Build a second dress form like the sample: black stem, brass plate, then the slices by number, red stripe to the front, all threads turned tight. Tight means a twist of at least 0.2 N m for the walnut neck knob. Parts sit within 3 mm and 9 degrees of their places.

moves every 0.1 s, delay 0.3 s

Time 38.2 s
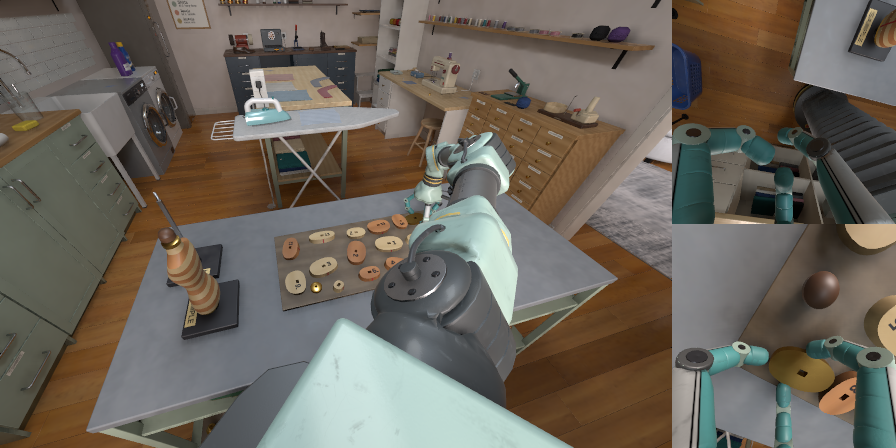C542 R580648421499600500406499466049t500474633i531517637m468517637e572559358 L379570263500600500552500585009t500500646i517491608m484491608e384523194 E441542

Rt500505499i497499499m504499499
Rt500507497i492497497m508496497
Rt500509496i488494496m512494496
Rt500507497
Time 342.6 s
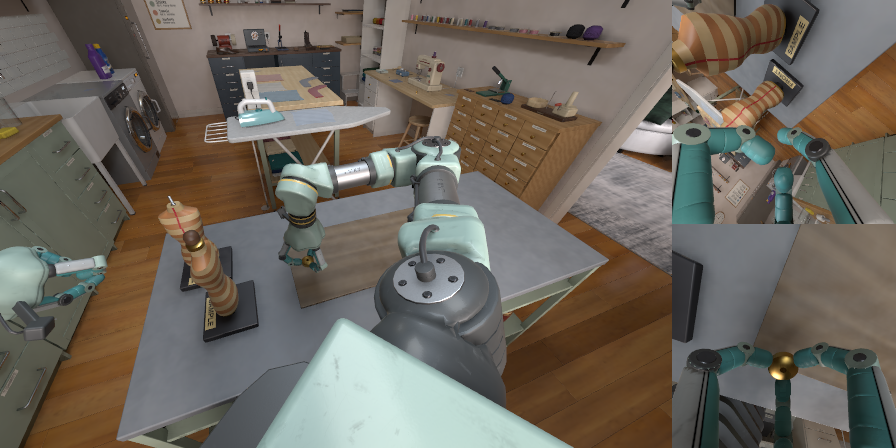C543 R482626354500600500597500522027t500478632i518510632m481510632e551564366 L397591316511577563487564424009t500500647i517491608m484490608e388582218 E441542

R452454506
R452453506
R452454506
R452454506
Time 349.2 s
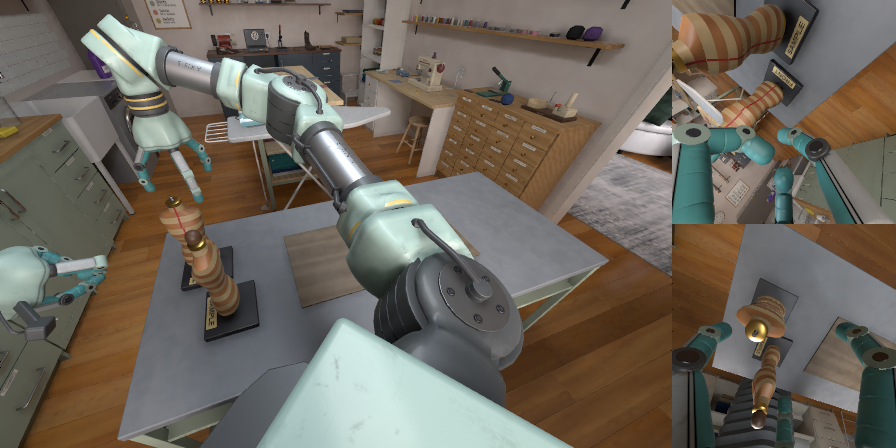C543 R421576369500600500598500522125t500429647i561535647m439535647e487535358 L397591316511577563487564424009t500500647i517491608m484490608e389582218 E441542

R564509514t500506500i491495500m510495500
R563513514t500507500i491494500m510494500
R563518514t500508500i491494500m510494500
R562521514t500508500i490494500m510494500
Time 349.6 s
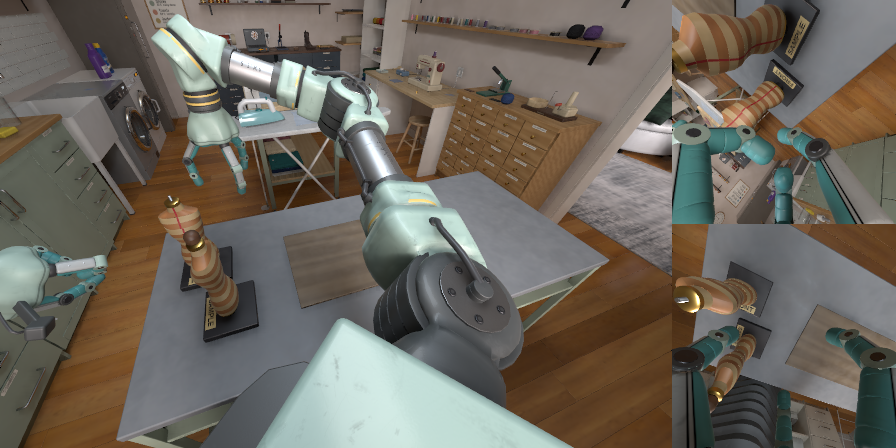C543 R446577375500600500598500522101t500438647i550529647m451528647e514539367 L397591316511577563487564424009t500500647i517491608m484490608e388582218 E441542

R562523514t500508500i490494500m510494500
R561523514500499500500t500508500i489494500m511494500
R561524514t500508500i489494500m511494500
R561523514t500511500i489494500m511494500
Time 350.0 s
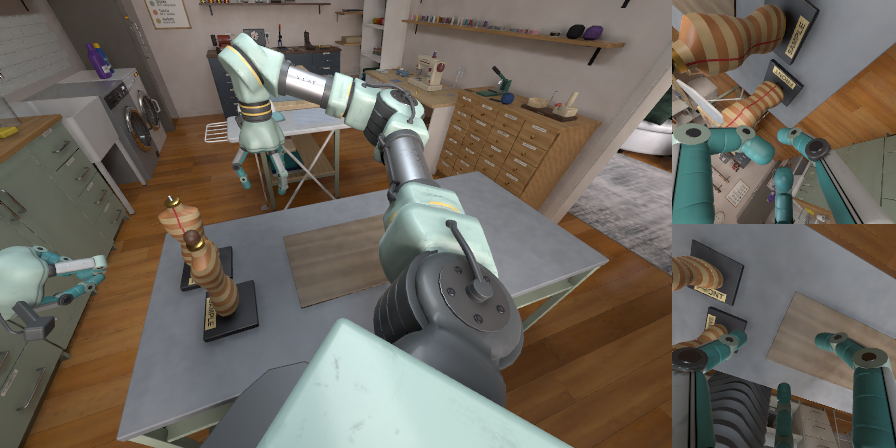C543 R465584380500600500598500522080t500446647i540523647m462522647e530543369 L397591316511577563487564424009t500500647i517491608m484490608e388582218 E441542

R562523514t500512500i495497500m505497500
R562523514t500513499i495497499m504497499
R562523514t500513499i496498499
R561523514t500503499i494497499m505497499
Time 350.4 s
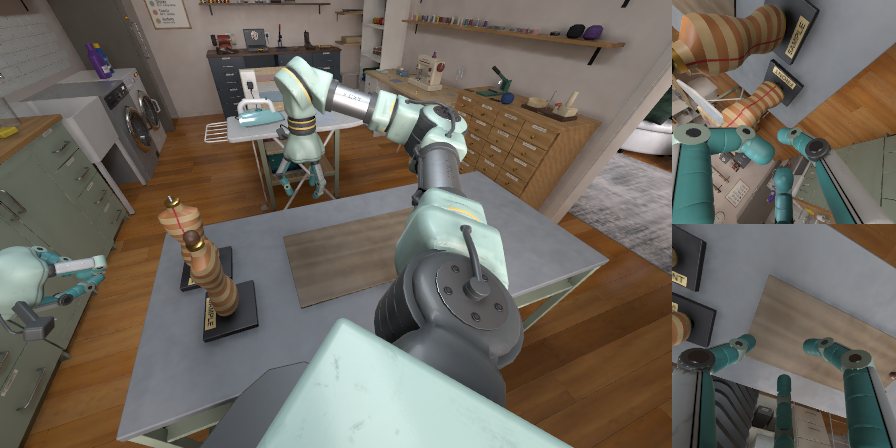C543 R486592386499600500597501523054t500458647i528516647m474515647e550549366 L397591316511577563487564424009t500500647i517491608m484490608e388582218 E441542

R561523514t500504498i490494497m509495497
R561523514t500501500i499500500m501500500
R562523514t500506499i497498499m503499499
R562523514t500500501i504503502m496503502
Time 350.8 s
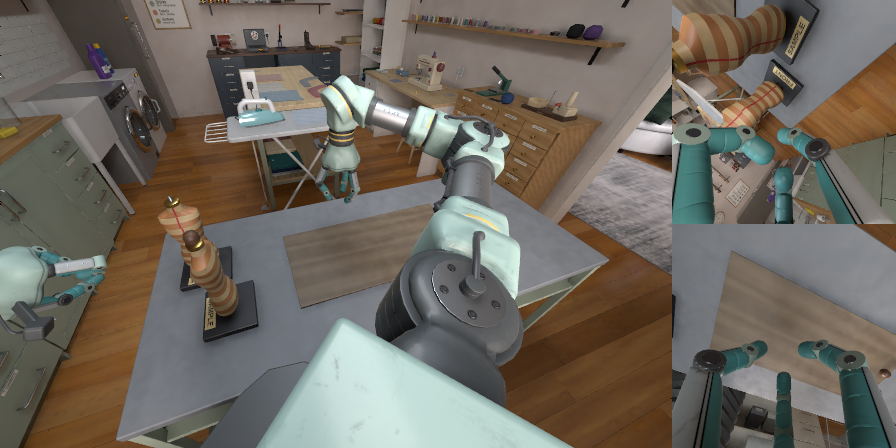C543 R508601391499600500597501523039t500469646i522513646m478513646e568554359 L397591316511577563487564424009t500500647i517491608m484490608e388582218 E441542

R562523514i501500500m499500500
R561523514t500503499i495497498m504497498
R562523514t500502501i502501501m498501501e519505483
R562523514i503502501e516505486
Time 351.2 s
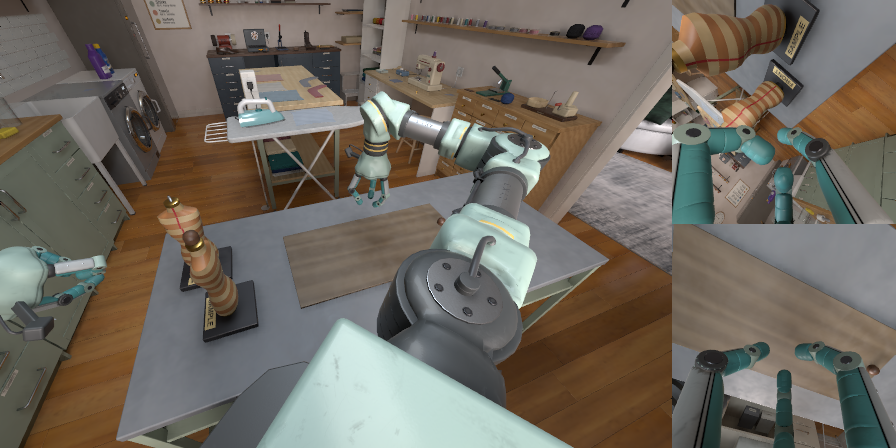C543 R529610397499600500597501522034t500472646i520512646m480512646e581556351 L397591316511577563487564424009t500500647i517491608m484490608e388582218 E441542

R562523514e514506486
R561523514e510504490
R561523514e506505494
R561523514e502505499
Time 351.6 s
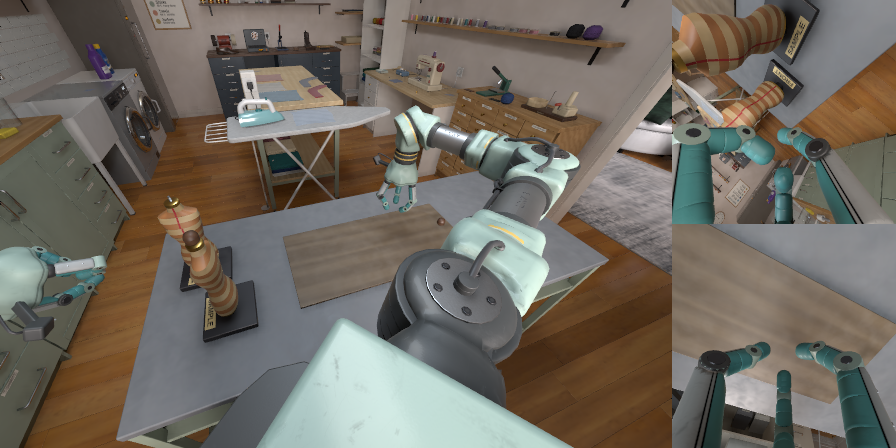C543 R551619402499600500597501522035t500474647i522512646m478512647e590558344 L396591316511577563487564424009t500500647i517491608m484490608e388582218 E441542

R561523515e498507502
R561522514e495507505
R556520513e491507508
R549518511e487508513
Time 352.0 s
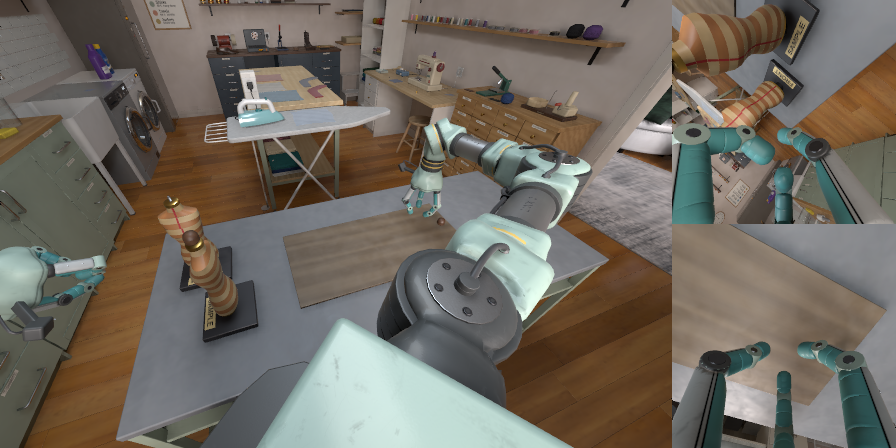C543 R575628408499600499597501522037t500473647i523513647m477513647e593560340 L396591316511577563487564424009t500500647i517491608m484490608e388582218 E441542

R536513508
R525508505
R513503502
hold
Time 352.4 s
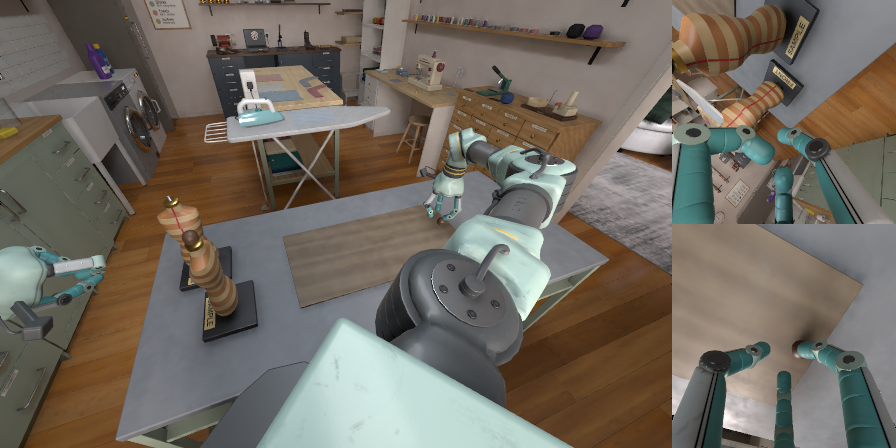C543 R592636413499600500597501522037t500474647i523513647m477513647e590562343 L396591316511577563487564424009t500500647i517491608m484490608e388582218 E441542

hold
hold
hold
hold
